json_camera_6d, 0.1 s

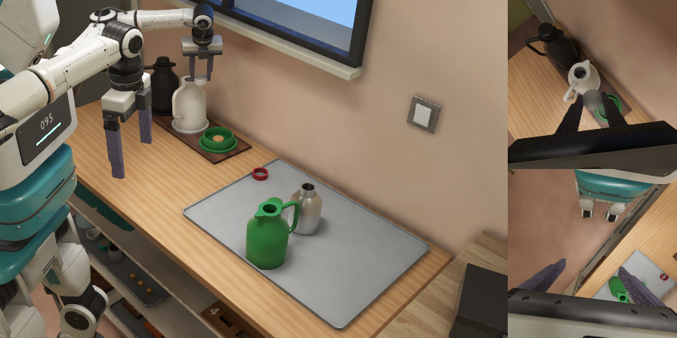R -259 -32 1185, -5 81 58, 25 -55 80, 128. L -184 -319 1912, -11 58 81, 98 -8 19, 44. Base. Camera 1107, 5 -81 -58
{"right": {"position": [-0.259, -0.032, 1.185], "rotation": [-0.966, -0.187, 0.177, 0.252, -0.551, 0.796], "gripper": 0.128}, "left": {"position": [-0.184, -0.319, 1.912], "rotation": [-0.172, -0.811, 0.559, 0.979, -0.075, 0.191], "gripper": 0.044}, "base": [0.000, 0.000, 0.000]}

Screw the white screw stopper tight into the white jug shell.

{"right": {"position": [-0.259, -0.031, 1.185], "rotation": [-0.966, -0.187, 0.177, 0.252, -0.550, 0.796], "gripper": 0.128}, "left": {"position": [-0.209, -0.352, 1.934], "rotation": [-0.283, -0.803, 0.524, 0.947, -0.146, 0.288], "gripper": 0.034}, "base": [0.000, 0.000, 0.000]}
